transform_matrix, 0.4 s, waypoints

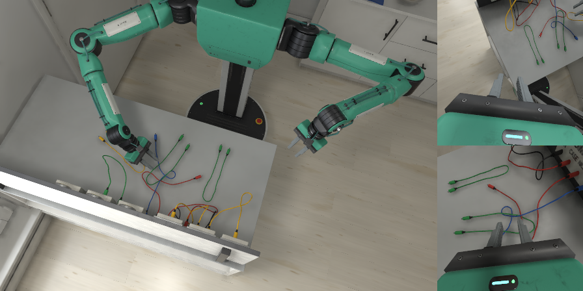R 626 -194 100, 10 63 -77, 99 -17 -1, 33. L 474 342 323, 27 -28 -92, -57 -82 9, 31. Base. Camera 1031 149 1468, -39 -7 -92, -30 95 6
right matrix: 0.134 0.986 0.103 0.626 0.762 -0.169 0.626 -0.194 0.634 -0.005 -0.773 0.100; gripper: 0.033
left matrix: 0.779 -0.565 0.272 0.474 -0.496 -0.820 -0.285 0.342 0.384 0.087 -0.919 0.323; gripper: 0.031
base: 0.000 0.000 0.000

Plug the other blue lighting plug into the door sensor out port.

right matrix: -0.283 0.928 -0.241 0.578 0.714 0.372 0.593 -0.208 0.640 -0.005 -0.768 0.103
left matrix: 0.779 -0.565 0.273 0.475 -0.496 -0.820 -0.285 0.342 0.385 0.087 -0.919 0.323
